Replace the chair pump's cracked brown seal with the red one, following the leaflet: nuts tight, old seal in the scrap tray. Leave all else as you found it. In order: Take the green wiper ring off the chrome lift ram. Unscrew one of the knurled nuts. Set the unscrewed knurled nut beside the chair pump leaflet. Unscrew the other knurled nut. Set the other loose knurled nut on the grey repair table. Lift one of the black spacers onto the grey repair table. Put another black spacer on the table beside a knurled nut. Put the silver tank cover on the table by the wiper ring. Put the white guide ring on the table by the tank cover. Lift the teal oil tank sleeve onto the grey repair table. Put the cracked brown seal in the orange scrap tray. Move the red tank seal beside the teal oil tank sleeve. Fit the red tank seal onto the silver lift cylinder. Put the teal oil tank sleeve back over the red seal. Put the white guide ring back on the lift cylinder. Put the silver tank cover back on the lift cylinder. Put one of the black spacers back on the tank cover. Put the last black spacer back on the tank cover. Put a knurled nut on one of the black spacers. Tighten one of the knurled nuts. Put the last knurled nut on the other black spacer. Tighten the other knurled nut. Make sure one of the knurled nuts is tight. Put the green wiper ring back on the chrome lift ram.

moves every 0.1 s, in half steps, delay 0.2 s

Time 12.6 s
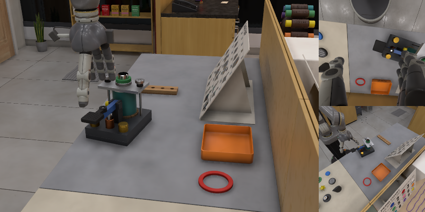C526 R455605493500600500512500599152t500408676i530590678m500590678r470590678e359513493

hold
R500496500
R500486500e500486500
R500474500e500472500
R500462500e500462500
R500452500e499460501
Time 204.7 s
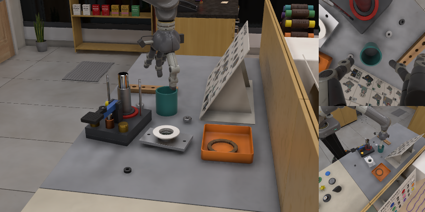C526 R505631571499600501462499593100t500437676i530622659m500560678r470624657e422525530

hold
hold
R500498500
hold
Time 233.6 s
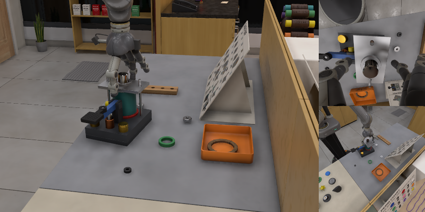C526 R470625549500600502538498593112t500432676i530622660m500567678r470620661e397494522

R500452500i500505496r500504496e476484497
R500470500
Ri500503497r500505496
R500500500
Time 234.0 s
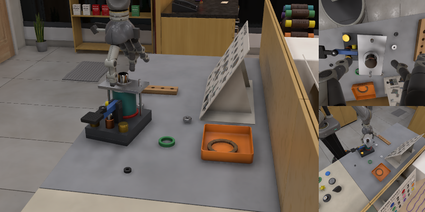C526 R470616549501600502538498593111t500432676i530623658m500566678r470621660e393490521

Rr500503497
R500496503500502500500t500504501m500496500
R498484518500510500500t500512501m500489500
R495472539500518500500t500511500m500489500
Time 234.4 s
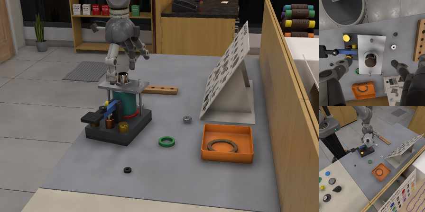C526 R469615549500600502538498593111t500432676i530625657m500566678r470625656e392490521

R490476566500526500500t500509500m500489500
R487488587501532499500m500488499r500499501
R487506596501532499500t500504500m500488495
R488522591501532499500t500506500m500488489
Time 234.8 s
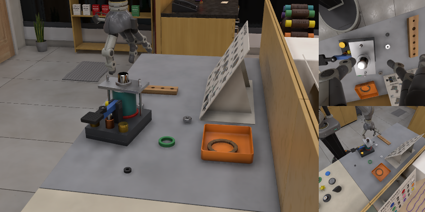C526 R468611560501600502552498585087t500443676i530625657m500553678r470625656e390490524

R489546577501534499500t500508499m500487484
R490568560501534499500t500511492m500489487
R494584541501532499500t500512488m500490493
R497592527503532497500t500513484m500498498
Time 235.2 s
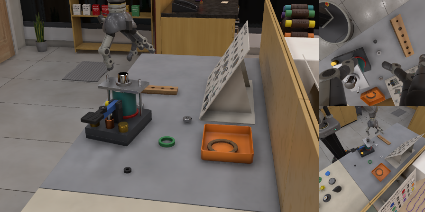C526 R465618579502600502573497568063t500449676i530625657m500535664r470624657e390495536

R499594517503532497500t500511488m500497500e515544546
R496592514503532497500t500508493m500498500
R498582513502528496500t500505498
R498570510500522497500t500498504i500499501m500498499
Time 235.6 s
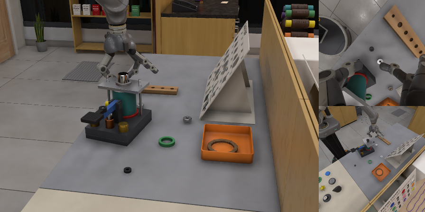C526 R464638585503600502588497548040t500466659i530625657m500529660r470624657e394505547

R500552506501518499500t500495505i500496504m500494498r500497503
R500536503501512499500t500499500i500500501m500499500r500500499
R500518500501506499500m500501501
hold
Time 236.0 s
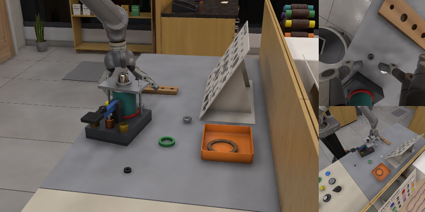C526 R464653587504600501595496532037t500465661i530623658m500525659r470624658e397515554

Rt500504499
Ri500502498
Rr500505496
hold
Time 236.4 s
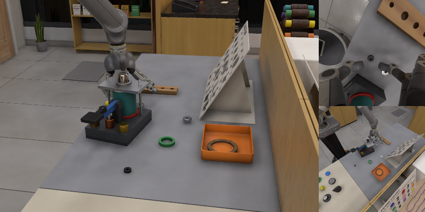C526 R464654587505600501595495530036t500467658i530623658m500527660r470620662e398516555

hold
R500514500r500504497
R501530501
R503534500
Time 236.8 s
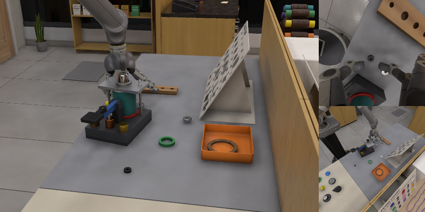C526 R464654587505600502595495531034t500470658i530623659m500527660r470623659e398516555

R501530499r500501499
R499522499
R500514500
R500508500
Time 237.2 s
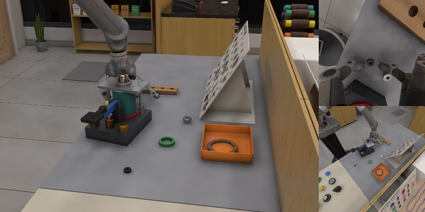C526 R464662587504600501595495531034t500470658i530623659m500527660r470625657e400520556

hold
hold
Rt500505500i500502498m500495500
hold
Rm500495500
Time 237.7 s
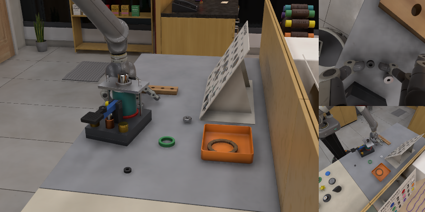C526 R464663588505600501595495531034t500470658i530623659m500527660r470625657e401522556

Rt500503500m500495500
Rt500503500m500495500
Rt500503500m500495500
Rt500504500m500495500
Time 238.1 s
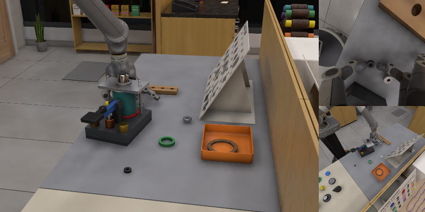C526 R464663588505600501595495531024t500475658i530622659m500522660r470625657e401522556

Rt500504500m500495500
Rt500500499i500502498m500498499r500499501
Rt500502498i500499500m500495497r500494505
Ri500497503r500493506
Rt500504498i500496503m500494497r500492506
